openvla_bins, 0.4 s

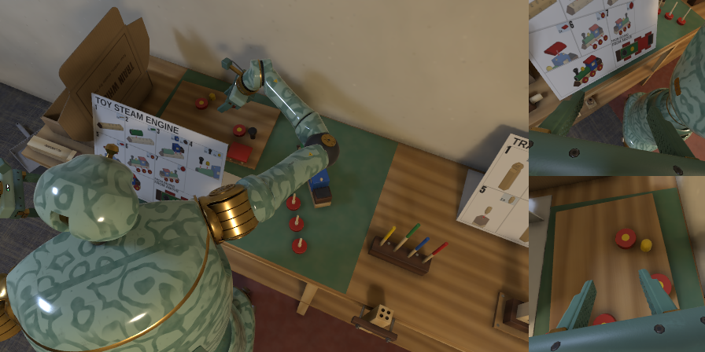R -127 -242 1288, -57 22 79, 28 -85 44, 58. L -534 51 1009, 67 10 73, 34 84 -43, 84. Base. Camera 1131, -1 -46 -89

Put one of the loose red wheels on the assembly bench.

90 106 156 130 112 112 134 128 128 128 128 128 128 195 128 128 128
